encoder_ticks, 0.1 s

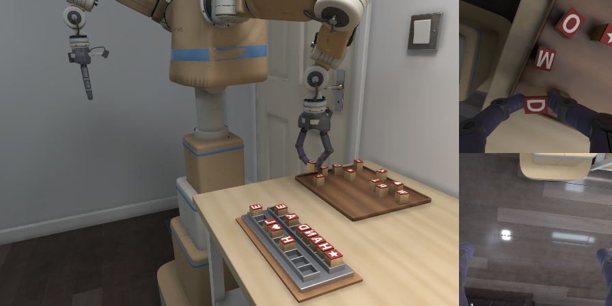R joints 121 8 -122 98 -59 27 88, 388 -129 251, 0 0 -100, 0 100 0, 126, tips 0 -74 146, 0 74 147. L joints 98 107 123 130 59 -26 -29, -152 391 59, 0 0 -100, -37 93 0, 19, tips 0 18 145, 0 -17 146. Torso joints 577. Base. Camera 411 1083 395, -38 -86 -33, -91 42 -5
3429,2143,664,3164,1372,2352,3054,126,0,-74,146,0,74,147,3158,3263,3444,3530,2720,1751,1724,19,0,18,145,0,-17,146,577,0,0,2048

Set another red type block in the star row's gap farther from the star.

3428,2142,664,3163,1372,2352,3054,126,0,-74,146,0,74,147,3113,3223,3427,3568,2781,1783,1674,4,0,8,141,0,0,139,577,0,0,2048
